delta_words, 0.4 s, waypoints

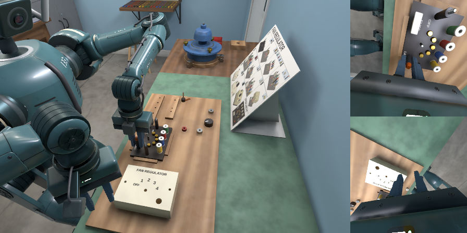R -168 406 214, 0 100 1, -88 0 -47, 30. L -137 500 458, -1 100 -1, 98 0 -20, 16. Base. Camera 548, -2 65 76, 100 3 0

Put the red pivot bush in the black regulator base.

R right 0 L up 9 away 1 open 11 B500500500
